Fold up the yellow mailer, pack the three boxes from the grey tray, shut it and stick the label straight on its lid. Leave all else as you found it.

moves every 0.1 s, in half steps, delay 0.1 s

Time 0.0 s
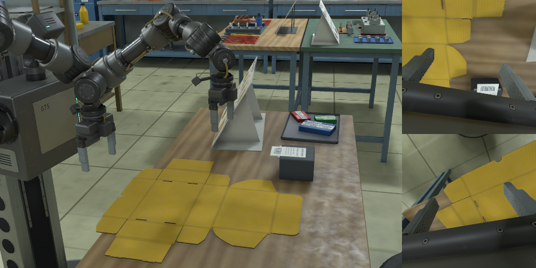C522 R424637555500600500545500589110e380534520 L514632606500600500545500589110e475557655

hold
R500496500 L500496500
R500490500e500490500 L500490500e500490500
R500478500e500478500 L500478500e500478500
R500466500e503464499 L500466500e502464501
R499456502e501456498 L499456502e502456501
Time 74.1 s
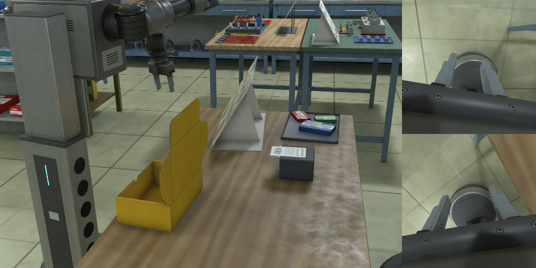C522 R463644753511598513578500437065e510546738 L387643791509598519589500455040e350544821

B574498467
B572498467
R500500500 B568498469
B564498472
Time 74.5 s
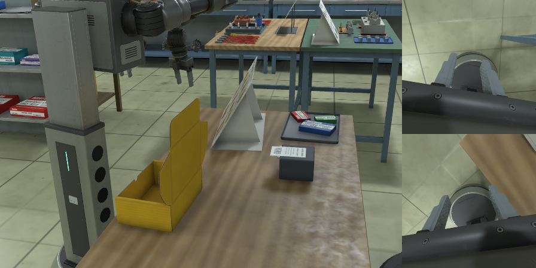C522 R484644771512599512572500430065e529546751 L412643816511598518585500447040e378544849

B560498474
B553498477
B546499480
L497498498 B539499484
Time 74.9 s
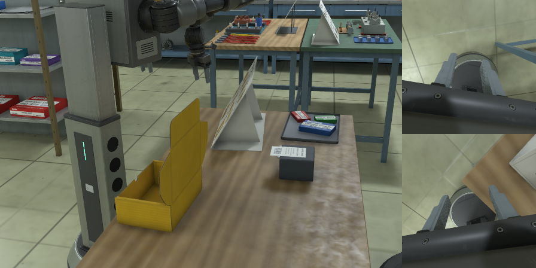C522 R503644784513599511566500425065e545546760 L434643834512598517580500440040e401544868

R497498498 L495498497 B531499487
B523499490
B514499495
hold
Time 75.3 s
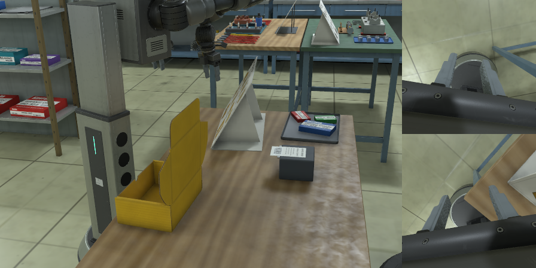C522 R511644790513599511564500423065e551546763 L444643842513598516578500438040e410544876

hold
hold
hold
hold
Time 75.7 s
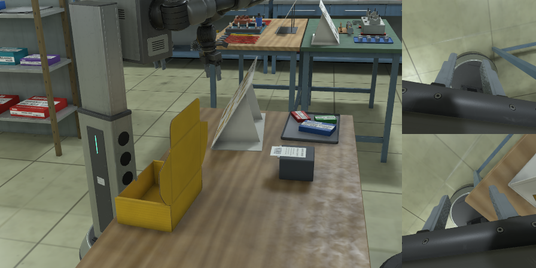C522 R512644790513598511563500423065e552546764 L445643842513598517578500438040e411544877

hold
hold
hold
R504496501 B500500500
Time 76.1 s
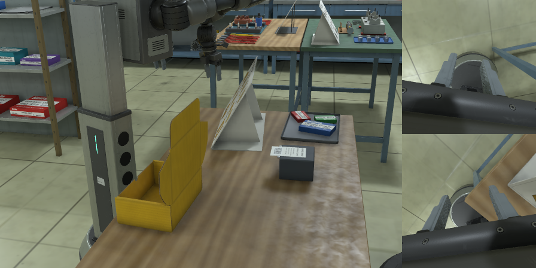C522 R512644790513598511563500423065e552546764 L445643843513598517578500437040e411544877

R538482511500506500500
R575464524500512500500
R604454528500516500500
R611452521500518500500
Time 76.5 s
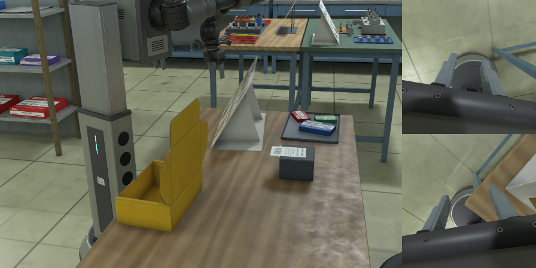C522 R521639793514598510560500420065e557542755 L445643843513598517578500437040e411544877

R612454512500518500500
R611458507500518500500
R613462500500516500500e522476435
R615466493501516498500
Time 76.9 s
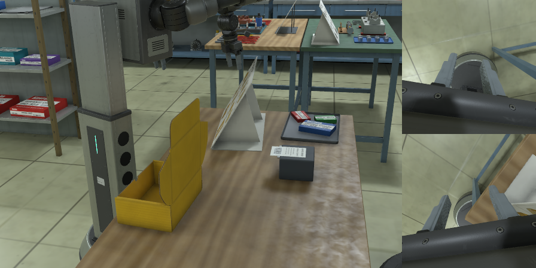C522 R539632795515599509551500414065e561539745 L445643842513598517578500437040e411544877

R616468481501516498500
R613474472501518498500
R614480463500518500500
R609486455500518500500
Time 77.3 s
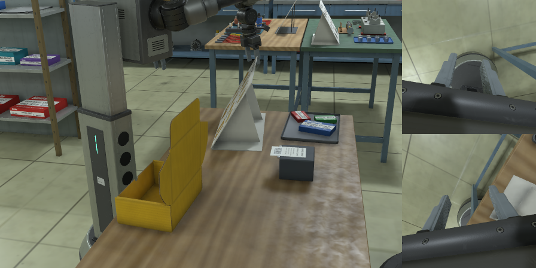C522 R564626792516599507540500408065e565536730 L445643842513598517578500437040e411544877

R608490447500518500500e512500443
R603496439501518498500e509498443
R597502430499518497500e509506443
R591508424499516497500e509516439
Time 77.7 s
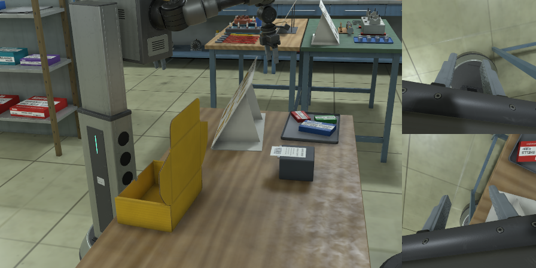C522 R582624783516599505530500405065e567536722 L445643843513598517578500437040e411544877

R584514417500516500500e508518441
R579520411500516500500
R572524406500518500500
R565528402499518497500
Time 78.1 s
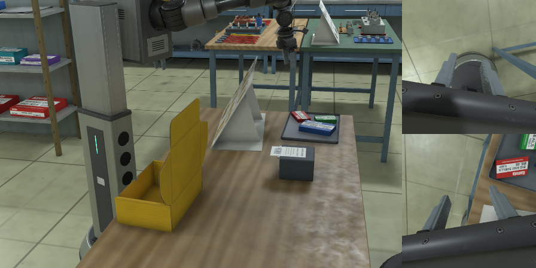C522 R599627768516599504520500402065e569539711 L445643842513598517578500437040e411544877

R558532399499518497500
R552536397500516500500
R545536396500516500500
R540540392500516500500
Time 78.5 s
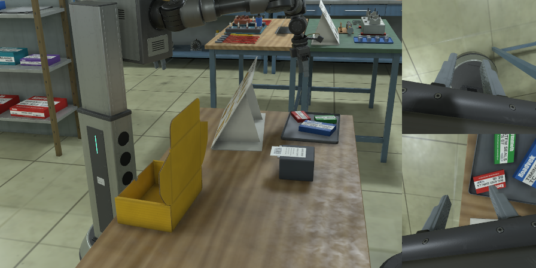C522 R611633746517599501507500400065e569546695 L445643842513598517578500437040e411544877

R533540392499516497500
R528538396501514498500
R518526430500510500500
hold
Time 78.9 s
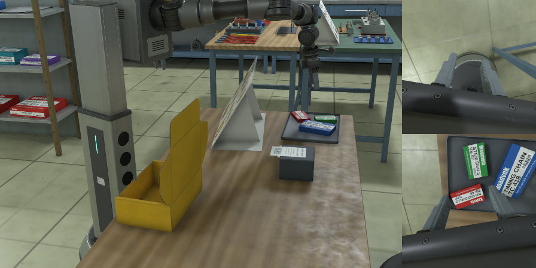C522 R618641726517598500497500400065e567551684 L445643842513598517578500437040e411544877

hold
R498498503
hold
R506516499
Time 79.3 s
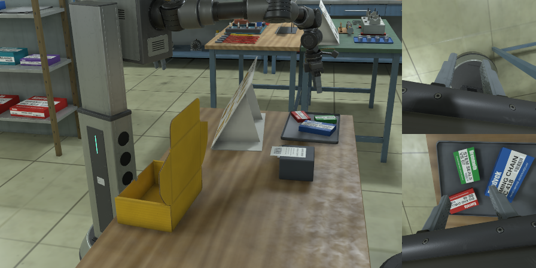C522 R618641725517599499496500400065e567551684 L445643843513598516578500437040e411544877

R518544498e507528522
R527570499500498500500e511542531
R533580501
R532580502
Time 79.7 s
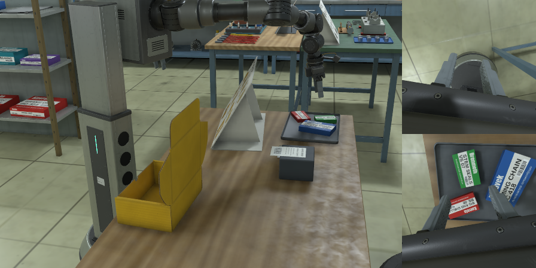C522 R621648724517599499496500400065e568555687 L445642842513598517578500437040e411544877

R532580499
R524576499
R514570500
R504564501
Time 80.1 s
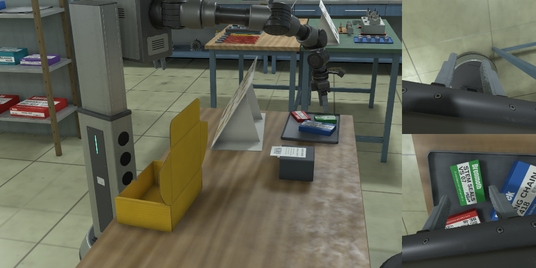C522 R627665724517599500497500400065e569566698 L445643842513598517578500437040e411544877

R502554501
R500540500
hold
hold
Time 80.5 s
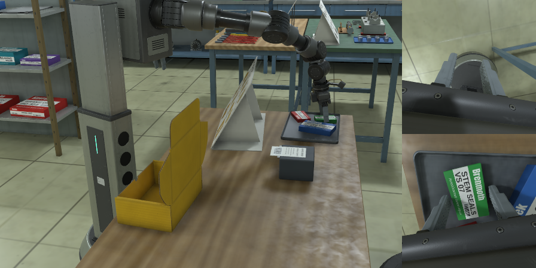C522 R628675724517599500497500400065e569572702 L445643842513598517578500437040e411544877

R500498500
R500500500500498500494
R500500500
hold
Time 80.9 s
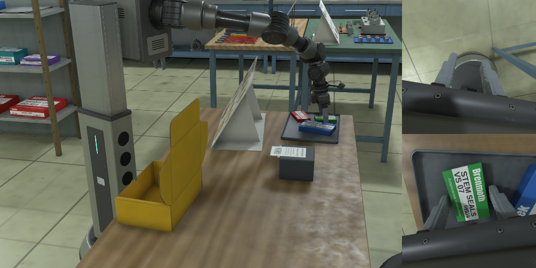C522 R628675724517599500498500400064e569572702 L445643842513598517578500437040e411544877

hold
R500498500500500500494
hold
R500500500500500500494
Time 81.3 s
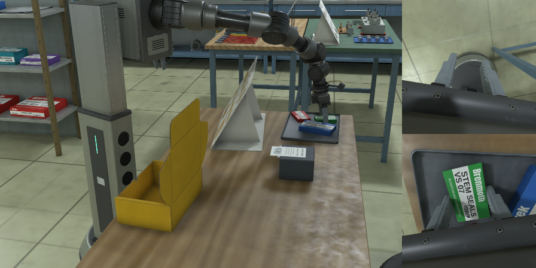C522 R628675724517599500498500400054e569572702 L445643842513598517578500437040e411544877

hold
R500500500500500500494
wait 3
R497470501500504500500
R493444503500510500500
R487442506500522500500
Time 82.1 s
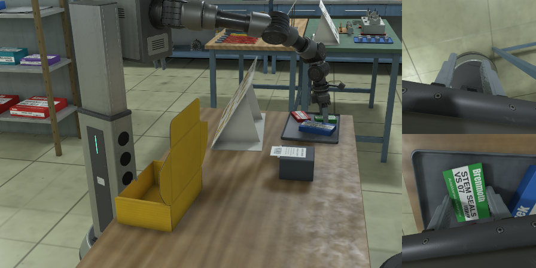C522 R628674724517599500497500400053e569571701 L445643842513598517578500437040e411544877

R480466508500532500500
R476486511500540500500
R477496513500542500500
R476500511499542502500
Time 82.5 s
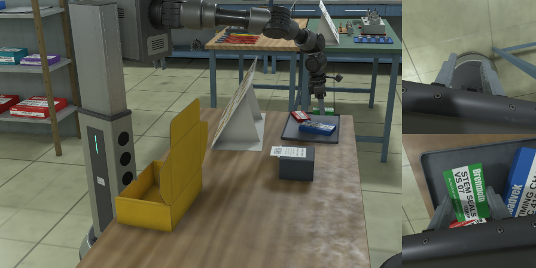C522 R624666726517598496475501403053e569566698 L445643842513598517578500437040e411544877

R476500511499542502500
R475500512500542500500
R474500514500542500500e501500510
R475500512500540500500e502498511
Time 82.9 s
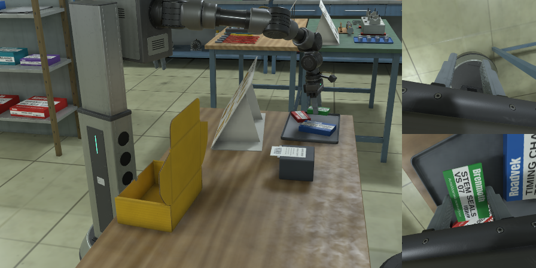C522 R620666728515598492452500412053e569567699 L445643842513598517578500437040e411544877

R475498512500540500500
R474498509499542502500
R475500512499542502500
R475500512500542500500
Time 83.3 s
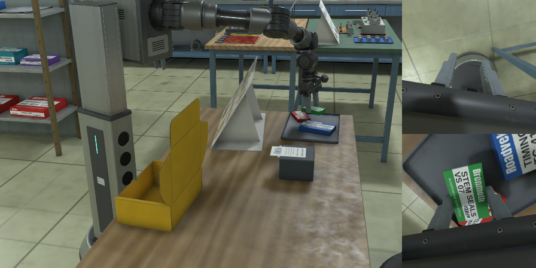C522 R615666730512599488428500431053e570567702 L445643842513598517578500437040e411544877

R475500512500540500500
R475500512500542500500
R473500511499542502500
R475500512500542500500
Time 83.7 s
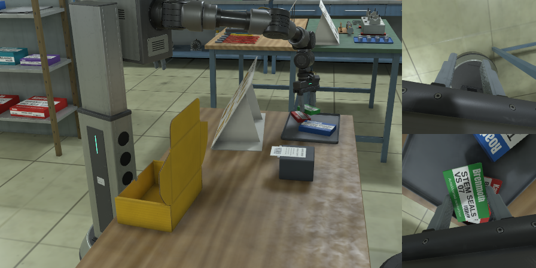C522 R610666733508599485412500453053e570569704 L445643842513598517578500437040e411544877

R475500512500540500500
R474498514500542500500
R475498512500538500500
R483498508500526500500
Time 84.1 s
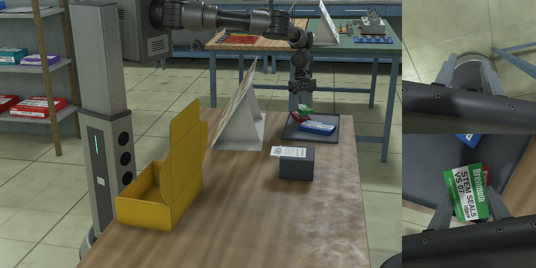C522 R606666735504598483403500476053e570570705 L445643842513598517578500437040e411544877

hold
hold
R500500500
hold
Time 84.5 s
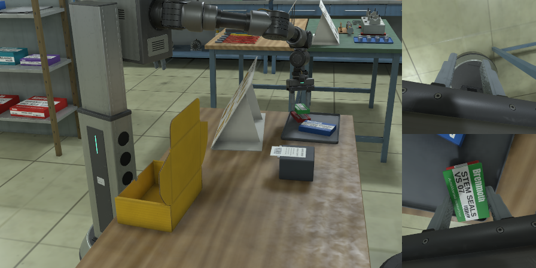C522 R604666736502598483401500487053e570570705 L445643842513598517578500437040e411544877

R500506500
R500518500
R500526500
R500524500
R500516500500500500516
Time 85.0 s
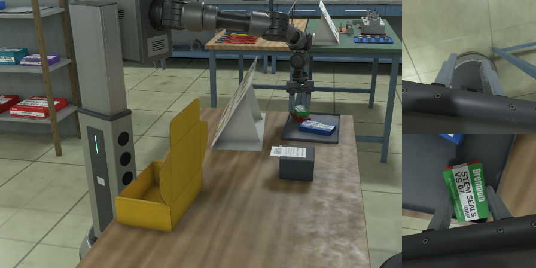C522 R604669736502598483401500487053e569572707 L445643842513598517578500437040e411544877

hold
hold
hold
R499508502
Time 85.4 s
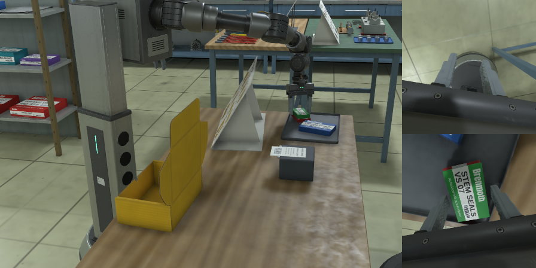C522 R604671736502598483401500487069e569573707 L445643842513598517578500437040e411544877

R500524500
R500530500500500500494
hold
hold
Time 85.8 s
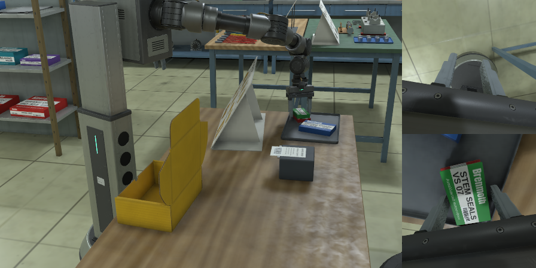C522 R604675736502598483401500487069e569575708 L445643842513598517578500437040e411544877

R497498501500500500494
hold
R500500500500500500494
hold
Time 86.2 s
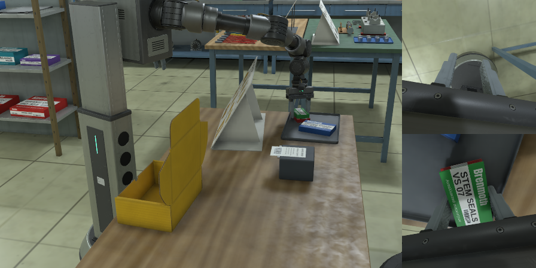C522 R604675736502598483401500487058e569576709 L445643842513598517578500437040e411544877

hold
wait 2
R500470500e504476493
R499444497500498500500
R505436482500488500500
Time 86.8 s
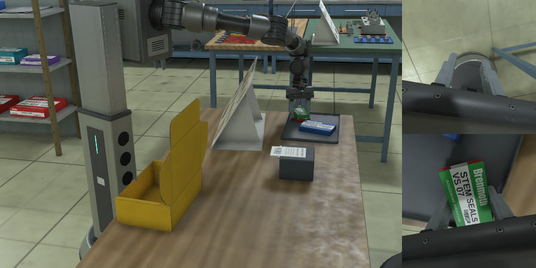C522 R604673736502598483401500487058e569572707 L445643842513598517578500437040e411544877

R507454461500474500500
R513474448500466500500
R515490445500462500500
R516498443500462500500
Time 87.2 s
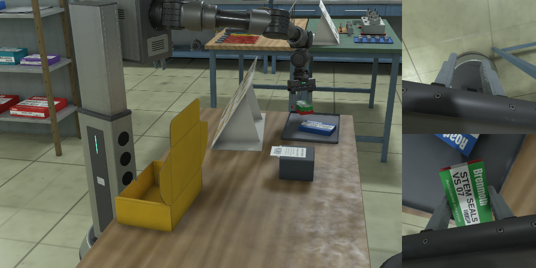C522 R605665730505599483404500474058e570568700 L445643842513598517578500437040e411544877

R515500445500460500500
R515498445500460500500
R513498444500460500500
R513498444500462500500
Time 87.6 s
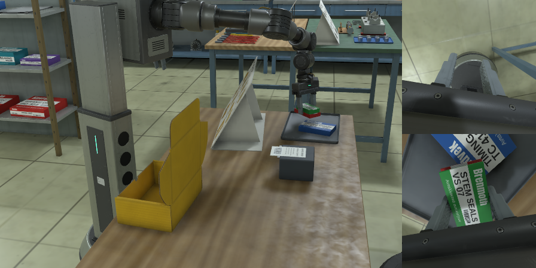C522 R609665718509598485415500447058e568566688 L445643842513598517578500437040e411544877

R515498445500462500500
R517498446501462498500
R515498445501460498500
R513498444500460500500
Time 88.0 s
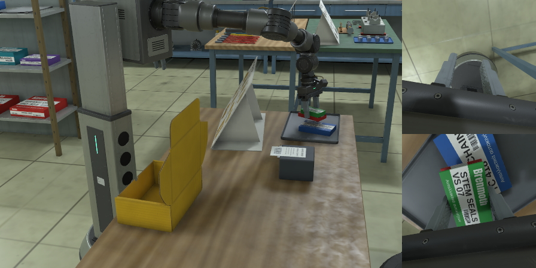C522 R612665708513599488432500427058e565565678 L445643842513598517578500437040e411544877

R513498448500462500500
R509498465498476499500
hold
hold
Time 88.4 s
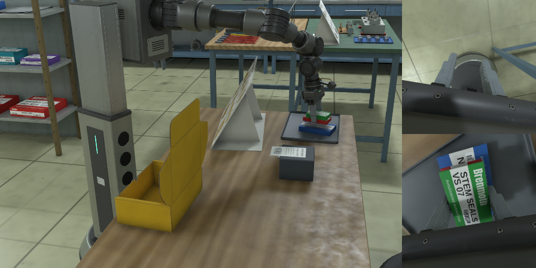C522 R614665700515598491448500415058e563564673 L445643842513598517578500437040e411544877

hold
hold
R500510500
R500522500
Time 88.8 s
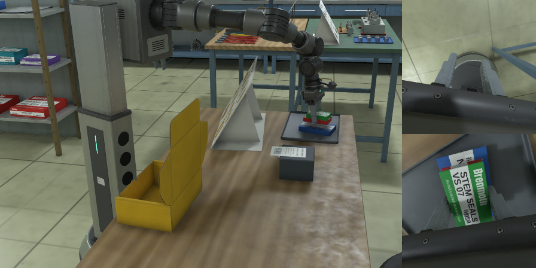C522 R614665700515598491449500414058e563564673 L445643843513598517578500437040e411544877

R500526500
R497520501500500500539
R497510501
hold
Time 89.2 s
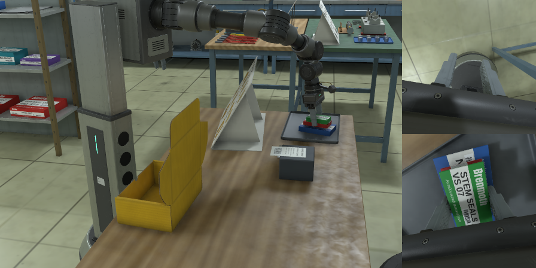C522 R614669700515598491448500414058e564566675 L445643842513598517578500437040e411544877

hold
hold
hold
R500504500
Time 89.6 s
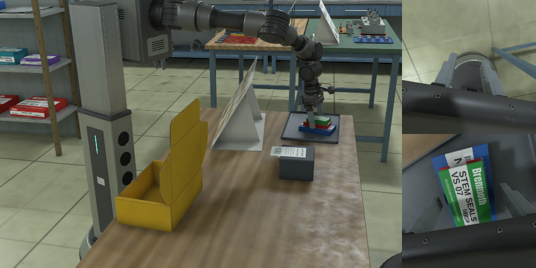C522 R614670700515598491448500414097e564566675 L445643842513598517578500437040e411544877

R500522500
R500538500
R500534500
hold
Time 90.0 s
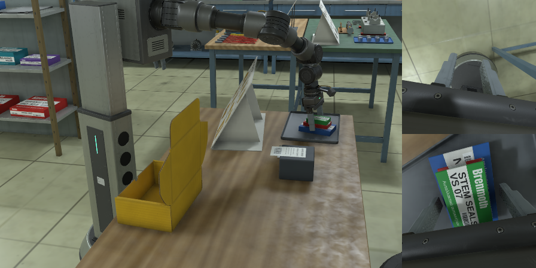C522 R614674700515598491449500414097e564569677 L445643842513598517578500437040e411544877

hold
R500498500500500500494
hold
R500498500500500500494
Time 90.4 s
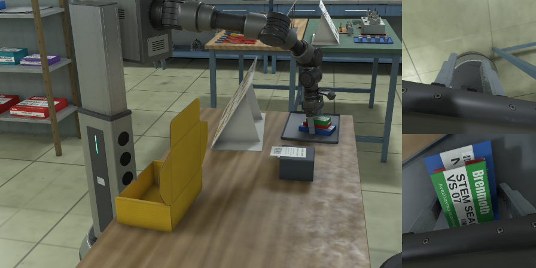C522 R614675699515598491448500414090e564569677 L445643842513598517578500437040e411544877

R499500502500500500494
hold
R500500500500500500494
hold
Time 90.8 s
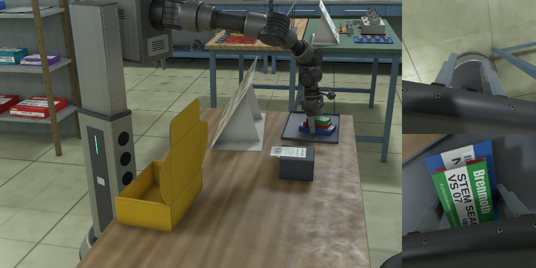C522 R614675699515598491448500414085e564569677 L445643842513598517578500437040e411544877

hold
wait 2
R500474500
R500448500e494470479
R500420500
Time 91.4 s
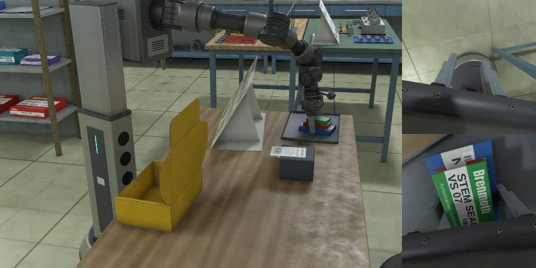C522 R614673700515598491449500414085e564567675 L445643842513598517578500437040e411544877

R497404501
R498398503500498500500
R498398511500496500500
R499406526500490500500
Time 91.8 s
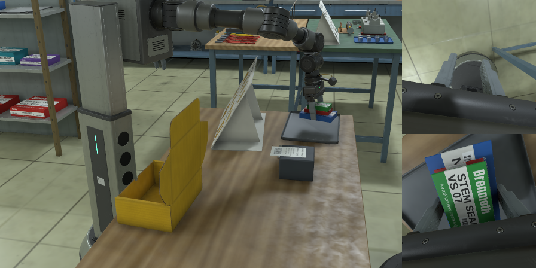C522 R614658700515598491449500414085e562562671 L445643842513598517578500437040e411544877

R498414549500482500500
R496434574500470500500
R493454597500460500500
R488468608500456500500
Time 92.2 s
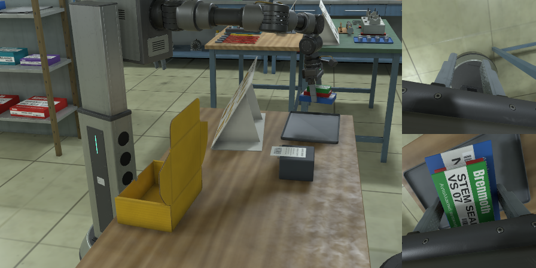C522 R613643707516598493458500409085e563558671 L445643842513598517578500437040e411544877

R485474610500456500500e519482554
R481474605500456500500e518484555
R478474605501456498500e516482556
R471474601500456500500e514486558
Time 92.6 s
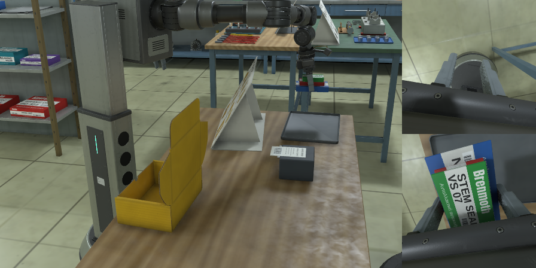C522 R611638730517599498490500400085e567555684 L445643842513598517578500437040e411544877

R467476603500456500500e512472558
R464476601500456500500e511474560
R461478599501456498500e508478556
R456478595500456500500e507486555
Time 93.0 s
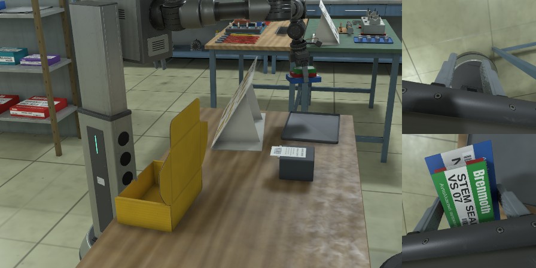C522 R605634749517598503519500402085e569550695 L445643843513598517578500437040e411544877

R452480593500456500500e504484558
R447482590500458500500e503486557
R445484590500458500500e501486556
R441484585502456501500e499486555
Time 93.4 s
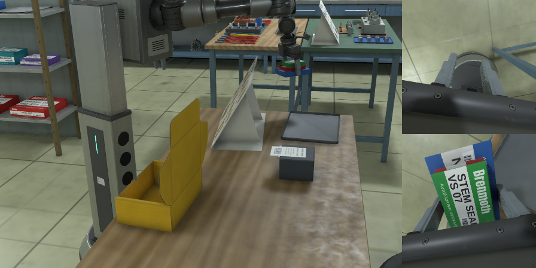C522 R597632765516598507543499410085e570549704 L445643842513598517578500437040e411544877

R439486584500456500500e497484558
R435486579501456498500
R430488576501456498500
R425492573502456501500
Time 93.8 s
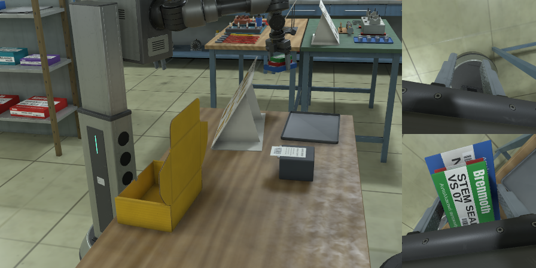C522 R584629783513598512570500429085e569546718 L445643843513598517578500437040e411544877

R425494570500456500500
R421494568500456500500
R420494562500456500500
R416498557502456501500
